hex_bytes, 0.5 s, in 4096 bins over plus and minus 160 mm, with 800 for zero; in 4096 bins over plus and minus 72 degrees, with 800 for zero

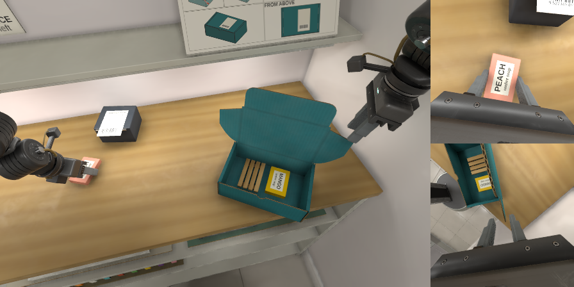R 305 381 332, -15 99 5, 35 0 94, 31. L -420 593 366, 8 91 41, 98 0 -18, 57. Base. Camera 1471, -1 79 62, 100 2 0

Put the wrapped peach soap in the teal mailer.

800800800800800800B8E90896B58E7F480280C886800800800
